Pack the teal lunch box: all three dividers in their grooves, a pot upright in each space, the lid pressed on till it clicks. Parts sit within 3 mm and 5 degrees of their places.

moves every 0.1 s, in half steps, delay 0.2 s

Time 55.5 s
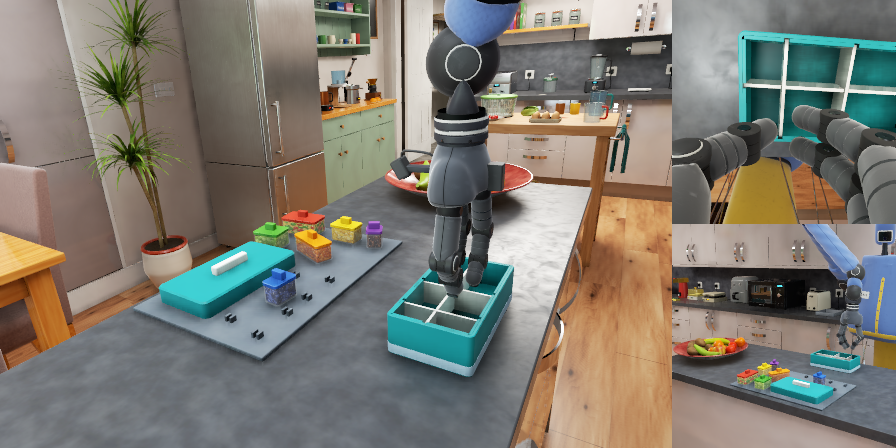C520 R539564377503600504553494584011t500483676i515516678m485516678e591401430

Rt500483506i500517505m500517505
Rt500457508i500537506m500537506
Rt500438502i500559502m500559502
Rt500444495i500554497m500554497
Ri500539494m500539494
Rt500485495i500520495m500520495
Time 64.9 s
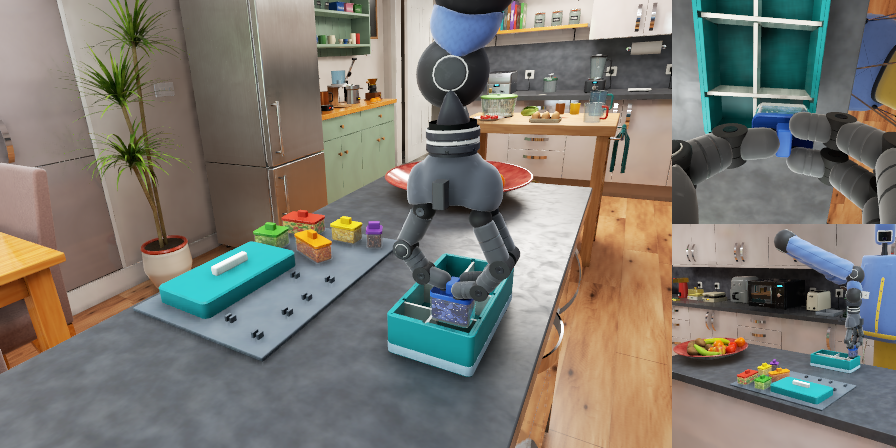C520 R536567372503600498584496446006t500485657i515513659m485513659e587436458

R501510498
R500510498
R500510498
R500510498
R501510498
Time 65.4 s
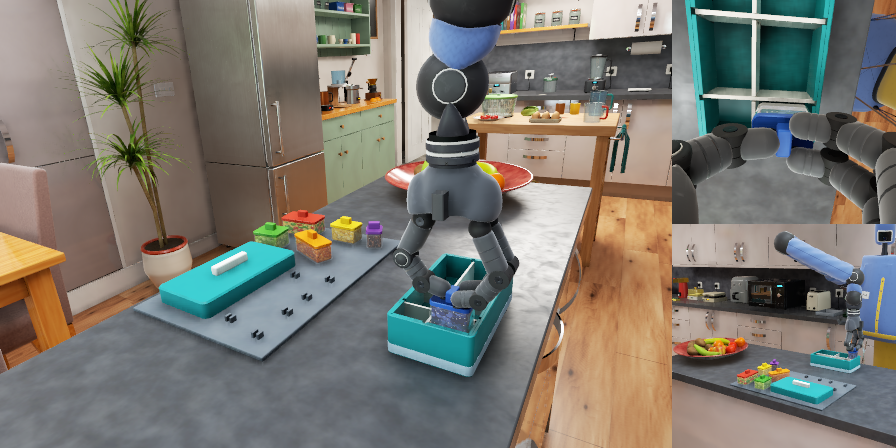C520 R536570372503600498584496446006t500485657i515513659m485513659e586438458

R501510496
R499508496t500512494
R499508496
R500510498
R500510498
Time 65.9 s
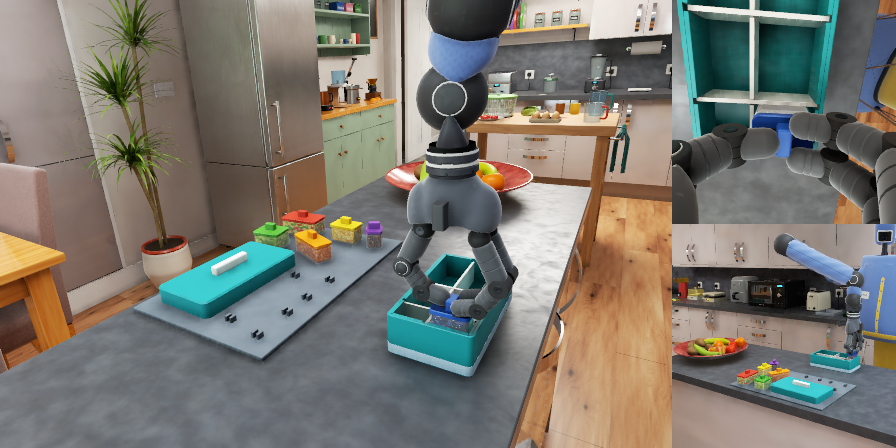C520 R536573372503600498584496446006t500485657i515513659m485513659e584440458

R500510498
R501510496
R501510496
R501508498
R500506498e498502499
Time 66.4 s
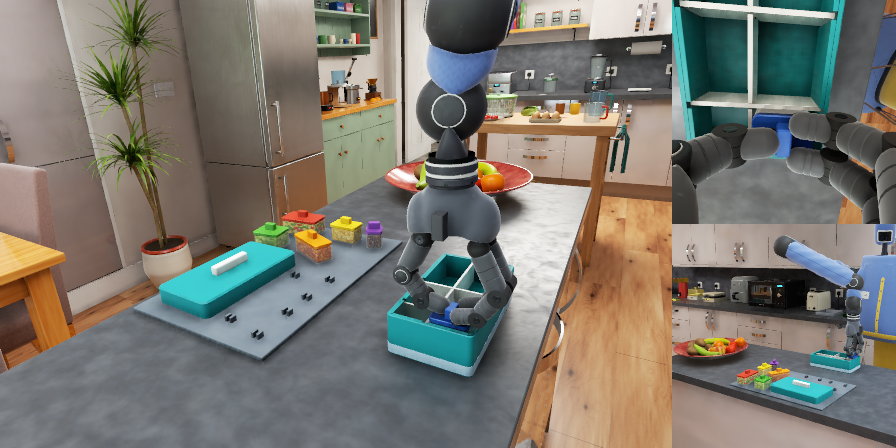C520 R536576372503600498584496446006t500485657i515513659m485513659e583443458

hold
hold
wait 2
Rt500506497i500494497m500494497
Rt500499500i500499500m500499500
Rt500498500i500502500m500502500
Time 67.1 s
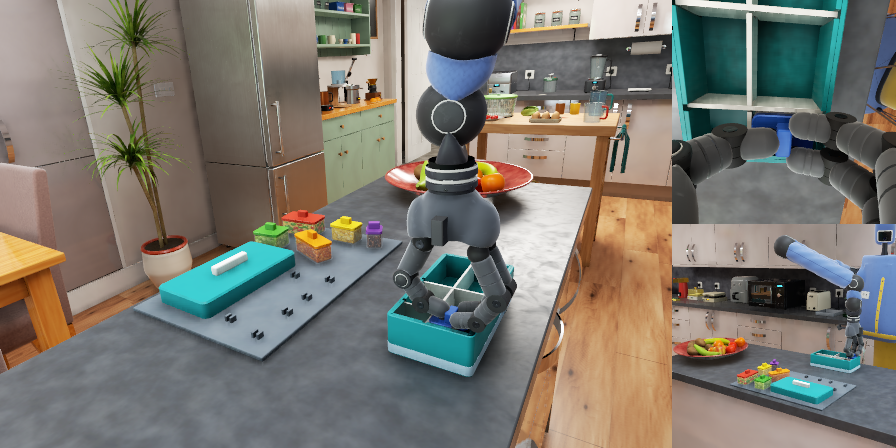C520 R536577372503600498584496446006t500485657i515513659m485513660e583443458

Rt500498500i500502500m500502500
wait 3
R501488496t500497500i500503500m500503500
R501474498t500496500
R499458502500502500500
R497448513500506500500t500499501i500502500m500502500
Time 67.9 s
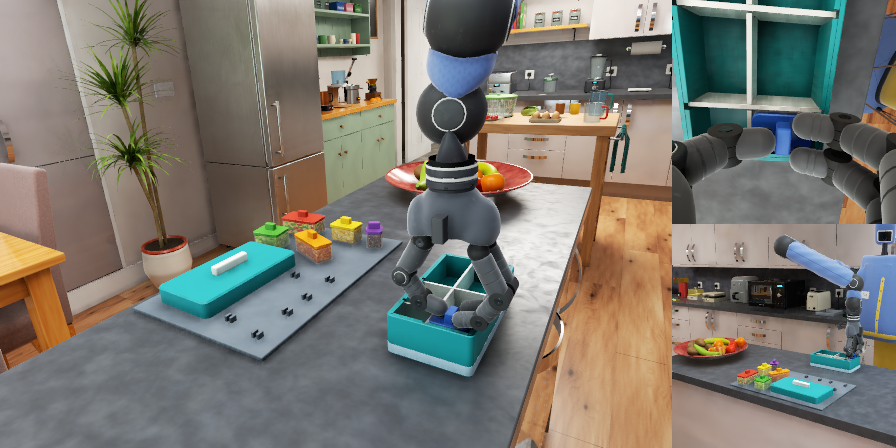C520 R536576372503600498584496446013t500481657i515516660m485516660e583442458

R492450543502516500500
R487456573502526500500e559478537
R482468603500534500500m500501500e572488548
R479474621500540500500e578498555
R479482629502544500500e571508552
